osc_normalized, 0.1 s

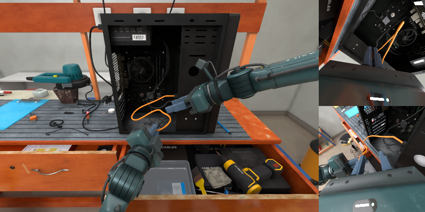R 546 -44 1129, 39 76 -52, 89 -46 -1, 40. L 523 12 1055, 96 -28 -5, 18 48 86, 5. Base. Head 0 29. Camera 120 0 1361, 88 0 -48, 0 -100 0

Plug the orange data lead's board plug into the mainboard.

[0.000, 0.000, 0.000, 0.000, 0.000, 0.000, 0.27, 0.019, 0.002, 0.001, 0.147, -0.036, 0.072, 0.99, 0.000, 0.000, 0.000, 0.000, 0.000]
